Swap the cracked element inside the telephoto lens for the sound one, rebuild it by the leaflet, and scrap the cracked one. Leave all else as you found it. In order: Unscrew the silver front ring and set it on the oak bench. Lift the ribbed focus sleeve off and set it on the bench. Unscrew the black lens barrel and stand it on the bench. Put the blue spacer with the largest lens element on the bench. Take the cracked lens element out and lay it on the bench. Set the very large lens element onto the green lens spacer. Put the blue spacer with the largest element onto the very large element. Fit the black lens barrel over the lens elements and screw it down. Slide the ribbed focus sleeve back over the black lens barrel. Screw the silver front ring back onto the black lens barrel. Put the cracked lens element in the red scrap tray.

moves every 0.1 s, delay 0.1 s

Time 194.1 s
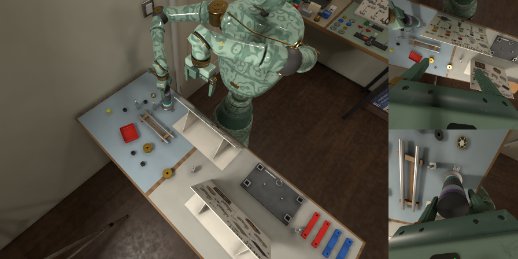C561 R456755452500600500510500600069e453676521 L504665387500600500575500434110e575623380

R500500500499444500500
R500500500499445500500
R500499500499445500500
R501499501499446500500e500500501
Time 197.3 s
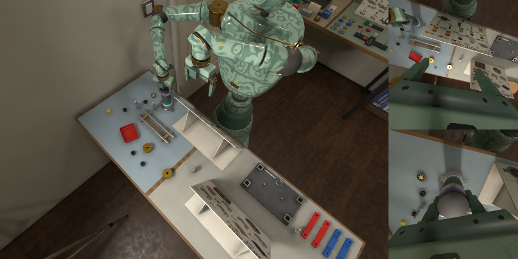C561 R455755451499600500591501458059e453674520 L504665387500600500575500434110e575623380

R501500502501556499500
R501500502501556499500e499495499
R501501502501556500500
R502501502501556500500
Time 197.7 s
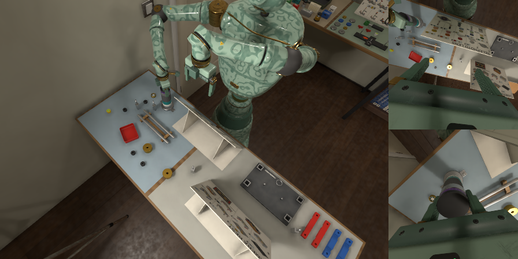C561 R455755451500600500530500405059e452673520 L504665387500600500575500434110e575623380

R502501502501556500500
R502501502501553499500
R502501501501550499500
R502501501501538499500
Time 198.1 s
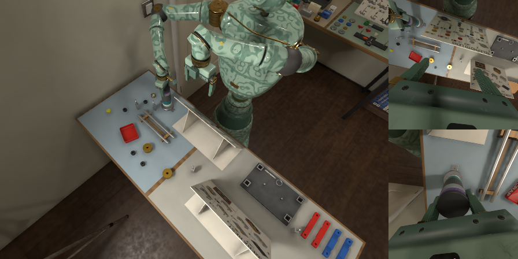C561 R455755452499600499453499412059e452672520 L504665388500600500575500434110e575623380

R501500502501520499490
R500500502501507500490
R501500501501502500490
R501500501
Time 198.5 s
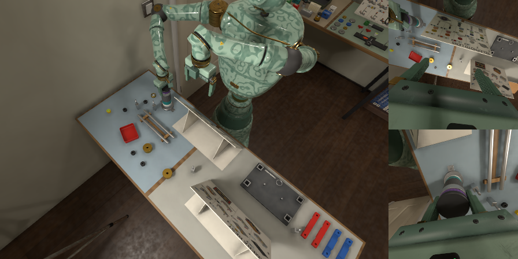C561 R455755451500600499433499426059e452672520 L504665387500600500575500434110e575623380

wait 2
R501500501501503499500
R501500501501506499500
hold
R501500501500502500500
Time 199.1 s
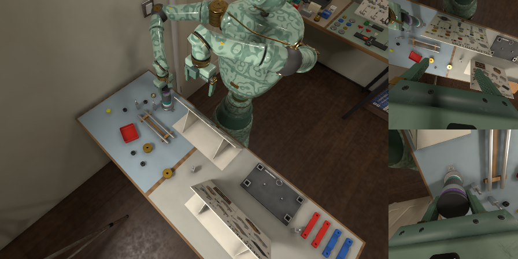C561 R455755451500600500430500429059e452672519 L504665387500600500575500434110e575623380

hold
hold
R501500501500501500514
hold
hold
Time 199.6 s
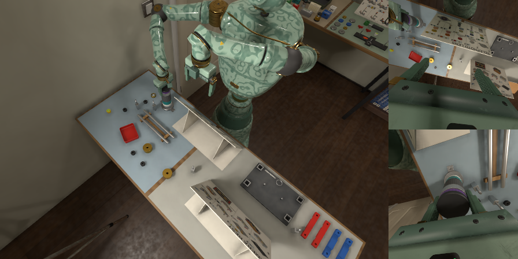C561 R456755452500600500429500430070e452672519 L504665387500600500575500434110e575623380

hold
R500498500
R500489500
R500477500
R500466501
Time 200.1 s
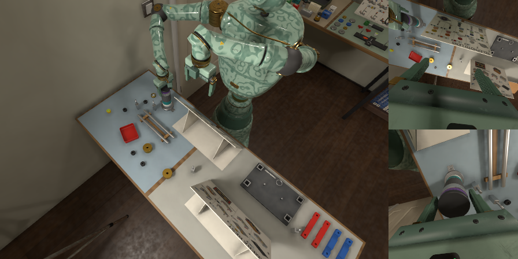C561 R456753452500600500428500430073e452671520 L504665387500600500575500434110e575623380

R499461501500499500482e500480507
R494467504501493500500e501485509
R490478507501485500500e502494511
R490490508500474500500e502499510
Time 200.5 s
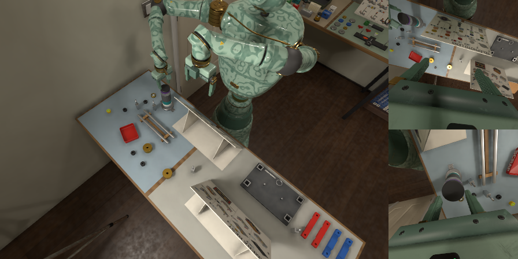C561 R454739453500600500431500427055e452665524 L504665388500600500575500434110e575623380

R491497508499464500500e502501509
R489501509500457500500
R486503511500453500500
R485505512499451500500
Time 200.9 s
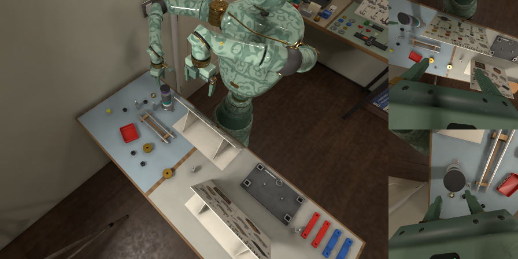C561 R450736456500600500475500403055e453665528 L504665388500600500575500434110e575623380

R484507513499450500500
R483507513499450500500
R483507513500450500500
R484507513500450501500
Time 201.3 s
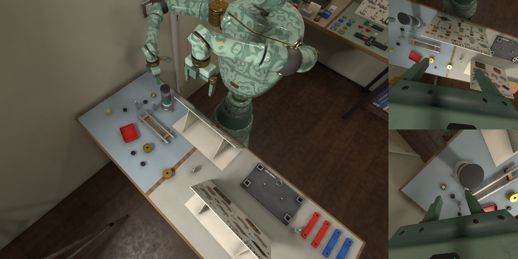C561 R443739462501600500546499411055e455667532 L504665388500600500575500434110e575623380

R484507513499450501500
R484508513499450500500
R485509512499451500500
R487512511499453501500
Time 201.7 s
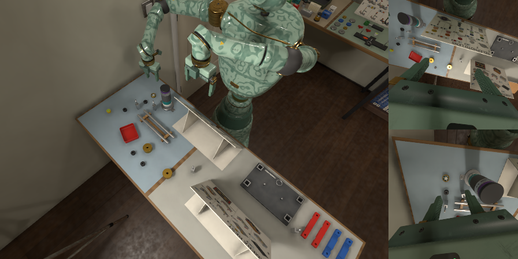C561 R436743467501600500594499466055e456669535 L504665388500600500575500434110e575623380

R489516509500458501500e500502500
R491527507500475500500
R493537505500491500500
R497543504
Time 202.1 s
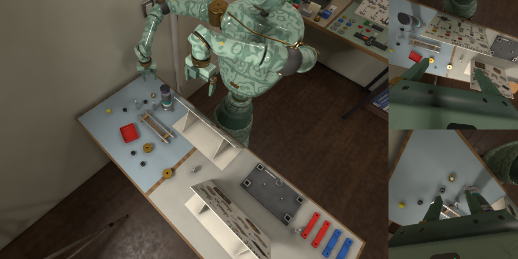C561 R430751471501600500597499522055e456671535 L504665388500600500575500434110e575623380

R500544502
R501544500
R500543500
R500536500
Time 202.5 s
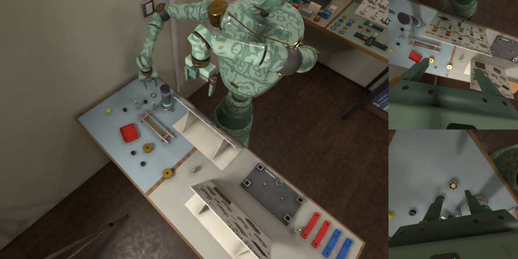C561 R430770472501600501597499524055e455678530 L504665388500600500575500434110e575623380

R500526500
R501514500
hold
R500500500500500501500
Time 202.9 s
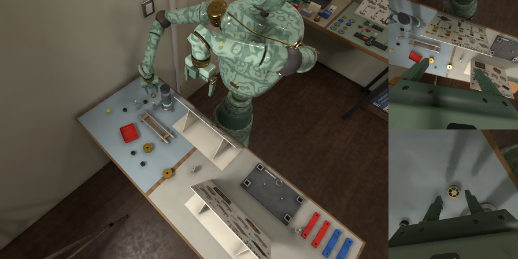C561 R430782472501600500597499524055e456684525 L504665388500600500575500434110e575623380

hold
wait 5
R500499500
hold
hold
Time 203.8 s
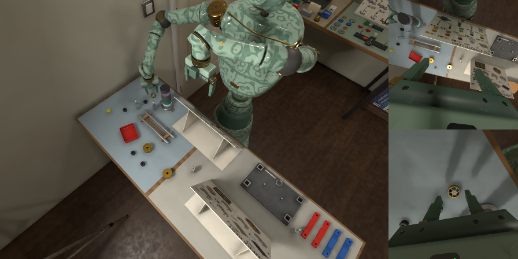C561 R429782472500600500597500524055e456684525 L504665388500600500575500434110e575623380

hold
R501506500
R501513500
R501516500
R501515500
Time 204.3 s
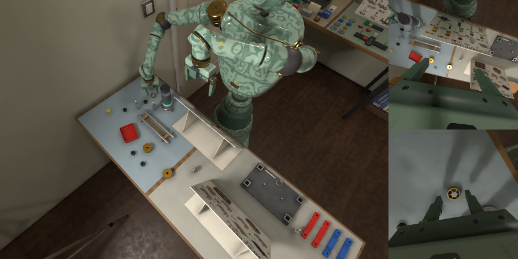C561 R430786472500600500597499524055e456686524 L504665388500600500575500434110e575623380

R501509501
hold
hold
R500500500500500500494
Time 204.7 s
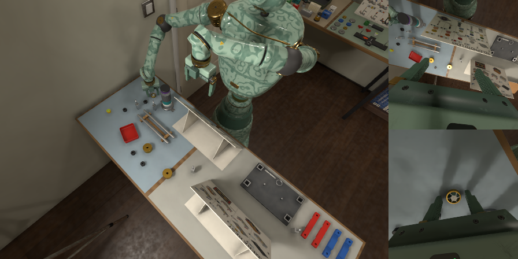C561 R430789472500600500597500524055e456688522 L504665388500600500575500434110e575623380

hold
R501500500500500500494
R501499500
R501499500500500500494
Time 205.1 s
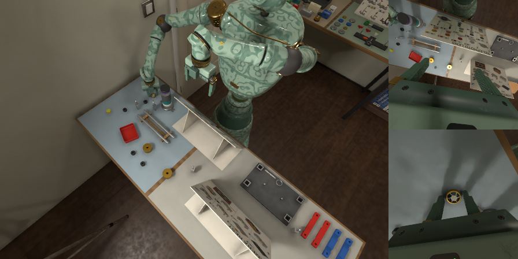C561 R430789472500600500597499524044e456688522 L504665388500600500575500434110e575623380

R500499500
R500500500500500500494
hold
R500500500500500500494
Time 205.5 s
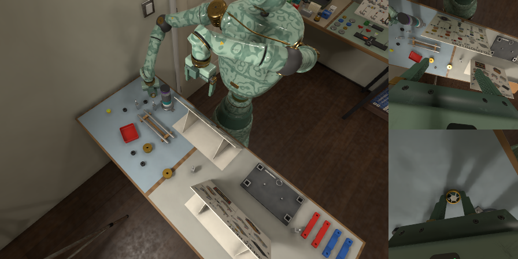C561 R430789472501600500597499524034e456688522 L504665388500600500575500434110e575623380

hold
hold
hold
R501491500e498492503
R500480500e497486507
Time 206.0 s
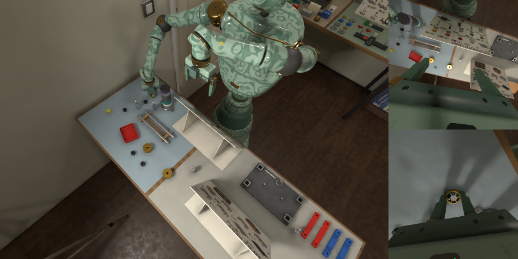C561 R430789472501600501597499524034e456688522 L504665388500600500575500434110e575623380

R496469498500503500500
R492462495500506500500
R489456492500508500500
R487454490500509500500
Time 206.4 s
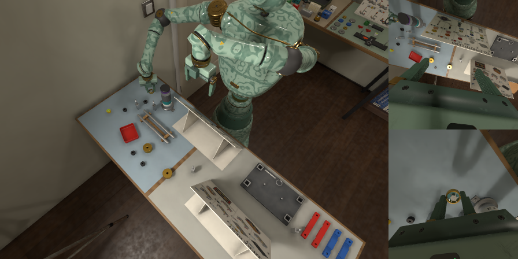C561 R427775470500600500598500518034e455682526 L504665388500600500575500434110e575623380

R486455490500509500500
R486458491500508500500
R489467493500506499500
R493477495500505500500
